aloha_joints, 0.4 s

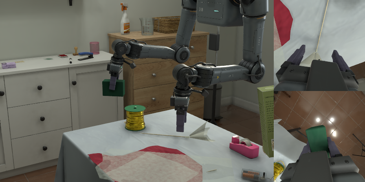R joints 4 6 -7 101 6 -96 30, 482 -261 845, 15 -9 -98, -49 -87 0, 52. L joints -12 -6 11 112 -21 -100 -24, 352 265 806, 0 0 -100, -54 -84 0, 94. Torso joints 481. Base. Camera 978 1461 1333, -33 -90 -28, -94 34 -1
[-0.213, -0.103, 0.189, 1.959, -0.361, -1.742, -0.425, 1.00, 0.072, 0.111, -0.119, 1.765, 0.112, -1.681, 0.525, 0.56, 0.481, 0.000, 0.000, 0.000]

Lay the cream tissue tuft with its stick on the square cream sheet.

[-0.165, -0.051, 0.143, 1.811, -0.364, -1.647, -0.404, 0.41, 0.071, 0.111, -0.118, 1.766, 0.112, -1.681, 0.525, 0.53, 0.481, 0.000, 0.000, 0.000]
